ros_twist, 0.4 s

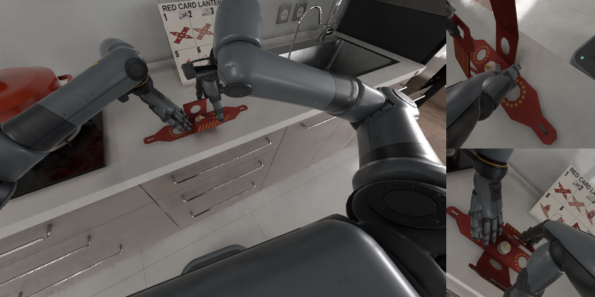R 487 -109 1006, -4 -2 -100, 99 16 -4, 96, tips 17 -13 122, 29 107 123, 6 107 124, -13 40 67. L 553 58 905, 2 40 -92, 1 92 40, 27, tips 57 -103 74, 33 -141 99, 6 -152 103, -22 -144 97. Base. Camera 119 -23 1295, 58 -19 -79, -31 -95 0

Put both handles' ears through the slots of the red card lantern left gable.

right_twist: {linear: {x: 0.094, y: 0.015, z: 0.022}, angular: {x: 0.03, y: -0.17, z: 0.00}}
right_gripper: {position: 0.096}
right_thumb: {thumb_x: 0.000, thumb_y: 0.000, thumb_z: 0.000}
right_index: {index_x: 0.000, index_y: 0.000, index_z: 0.000}
right_middle: {middle_x: 0.000, middle_y: -0.003, middle_z: 0.002}
right_ring: {ring_x: 0.000, ring_y: 0.000, ring_z: 0.000}
left_twist: {linear: {x: 0.000, y: 0.000, z: 0.000}, angular: {x: 0.00, y: 0.00, z: 0.00}}
left_gripper: {position: 0.029}
left_thumb: {thumb_x: 0.000, thumb_y: 0.000, thumb_z: 0.000}
left_index: {index_x: 0.000, index_y: 0.000, index_z: 0.000}
left_middle: {middle_x: 0.000, middle_y: -0.013, middle_z: -0.016}
left_ring: {ring_x: 0.000, ring_y: 0.000, ring_z: 0.000}
cmd_vel: {linear: {x: 0.000, y: 0.000}, angular: {z: 0.000}}
